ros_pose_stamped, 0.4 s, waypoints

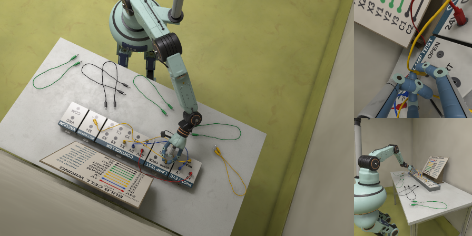R 702 246 100, 80 -37 -47, -43 20 -88, 23, tips 0 28 103, 13 7 147, -13 7 147. Base. Camera 946 158 1531, -31 8 -95, -9 99 11
pose: {position: {x: 0.7023, y: 0.2461, z: 0.0998}, orientation: {x: -0.463, y: 0.723, z: -0.433, w: 0.276}}
gripper: {position: 0.0225}
thumb: {thumb_x: 0.0000, thumb_y: 0.0282, thumb_z: 0.1027}
index: {index_x: 0.0131, index_y: 0.0074, index_z: 0.1467}
middle: {middle_x: -0.0127, middle_y: 0.0073, middle_z: 0.1471}
base: {forward: 0.0000, left: 0.0000, turn_left: 0.000}

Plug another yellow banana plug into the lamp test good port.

pose: {position: {x: 0.7022, y: 0.2461, z: 0.0996}, orientation: {x: -0.463, y: 0.723, z: -0.433, w: 0.276}}
gripper: {position: 0.0010}
thumb: {thumb_x: 0.0000, thumb_y: 0.0281, thumb_z: 0.1028}
index: {index_x: 0.0002, index_y: 0.0003, index_z: 0.1426}
middle: {middle_x: 0.0017, middle_y: -0.0001, middle_z: 0.1422}
base: {forward: -0.0001, left: 0.0002, turn_left: 0.000}
